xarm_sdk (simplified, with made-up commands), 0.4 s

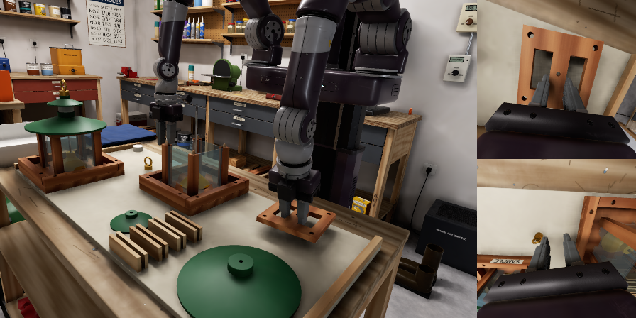R 360 -318 912, 0 0 -100, -22 98 0, 28. L 384 175 854, -28 -3 -96, -12 99 0, 29. Base. Camera 936 459 1175, -73 -61 -31, -65 76 7
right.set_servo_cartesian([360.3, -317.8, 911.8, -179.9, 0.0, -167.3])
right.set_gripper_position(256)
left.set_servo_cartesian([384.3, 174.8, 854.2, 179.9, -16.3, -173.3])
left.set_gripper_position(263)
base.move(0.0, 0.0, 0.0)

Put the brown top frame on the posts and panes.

right.set_servo_cartesian([360.1, -318.0, 911.8, -179.9, 0.0, -167.3])
left.set_servo_cartesian([385.6, 127.1, 951.2, 179.3, -13.9, -152.8])
left.set_gripper_position(174)
base.move(-0.1, 0.0, 0.0)
